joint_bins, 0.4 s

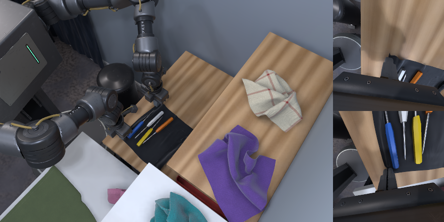R joints 101 -6 -113 91 -66 9 -70, 478 25 813, 3 0 -100, 97 -22 3, 2. L joints 105 25 -124 100 -61 8 60, 535 222 813, 2 0 -100, 97 -23 2, 0. Torso joints 644. Base. Camera 858 -269 1842, -23 41 -88, 90 44 -3

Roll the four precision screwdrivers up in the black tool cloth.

128 128 128 128 128 128 128 6 130 129 129 127 127 132 127 65 128 128 128 128
